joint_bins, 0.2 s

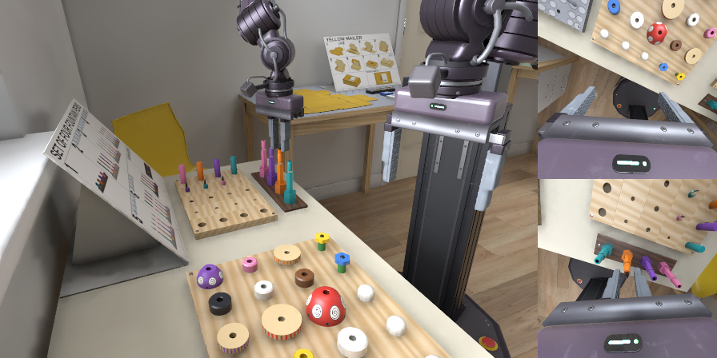R joints 37 68 -82 114 -55 -33 121, 287 -274 852, 1 0 -100, 4 -100 0, 22. L joints -4 -6 -4 106 -26 -104 29, 420 143 928, 0 0 -100, 0 -100 0, 110. Torso joints 875. Camera 856 304 1133, -61 -67 -42, -73 69 -3

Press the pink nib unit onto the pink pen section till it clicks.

128 128 128 128 128 128 128 52 128 128 128 128 128 128 128 255 128
